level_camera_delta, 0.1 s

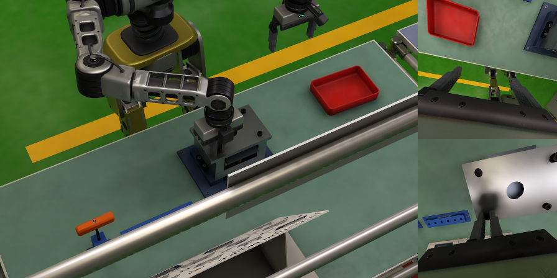R 46 1305 957, 0 100 0, 86 0 52, 12. L 248 1241 1281, 0 100 0, -89 0 -46, 110. Base. Camera 2374, 2 80 60, 100 -2 0

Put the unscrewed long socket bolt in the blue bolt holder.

R500499500500444500488 L500500500
